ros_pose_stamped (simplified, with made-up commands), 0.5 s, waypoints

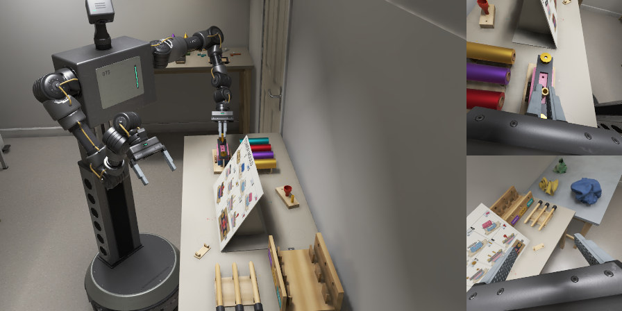R 555 -200 1198, 73 -6 -68, -8 -100 0, 106. L 314 414 1001, 45 -55 -71, -78 -63 0, 10. Base. Camera 1453 -922 1968, -53 66 -53, 78 63 0
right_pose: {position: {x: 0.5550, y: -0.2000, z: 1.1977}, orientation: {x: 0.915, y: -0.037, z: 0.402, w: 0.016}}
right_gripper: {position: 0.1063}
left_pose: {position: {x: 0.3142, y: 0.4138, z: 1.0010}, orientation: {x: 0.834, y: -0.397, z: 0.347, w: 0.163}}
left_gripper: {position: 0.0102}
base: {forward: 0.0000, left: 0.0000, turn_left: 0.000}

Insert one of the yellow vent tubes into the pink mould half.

right_pose: {position: {x: 0.5560, y: -0.1999, z: 1.1972}, orientation: {x: 0.915, y: -0.037, z: 0.401, w: 0.016}}
left_pose: {position: {x: 0.3110, y: 0.4144, z: 0.9894}, orientation: {x: 0.834, y: -0.401, z: 0.341, w: 0.165}}
left_gripper: {position: 0.0000}
